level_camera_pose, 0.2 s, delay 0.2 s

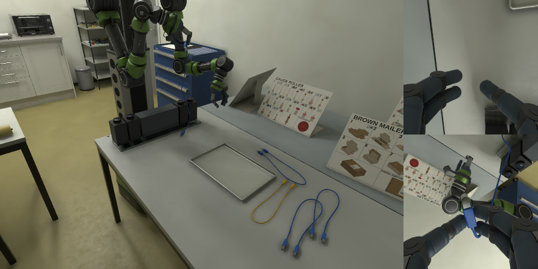R -72 198 1146, 42 73 53, -90 30 30, 6, tips 0 -12 144, 12 11 146, -12 11 147. L 126 565 1301, 20 98 0, -84 17 -51, 22, tips 0 20 146, 12 -19 146, -12 -19 147. Base. Camera 1479, 1 51 86, 100 -3 0
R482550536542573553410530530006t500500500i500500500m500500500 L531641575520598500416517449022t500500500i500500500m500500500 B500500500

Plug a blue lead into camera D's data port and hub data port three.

R485549551535573559406531517000t500506498i500495498m500495497 L527647578509599510425514435021
